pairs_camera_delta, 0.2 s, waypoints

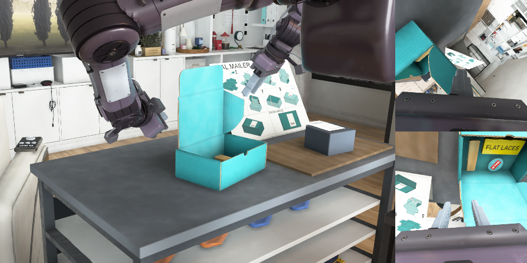R 154 -120 1319, -48 73 49, -52 22 -83, 40. L -92 -38 1165, 33 4 94, -54 -81 23, 0. Base. Camera 462, 2 -96 -27

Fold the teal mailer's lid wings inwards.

R: position x=-19 y=+25 z=+20 rotation rx=-0.5 ry=-2.0 rz=-0.5 | L: position x=+21 y=-1 z=+2 rotation rx=+0.0 ry=+0.0 rz=-0.1 | base forward=+0 left=+0 turn_left=+0.0
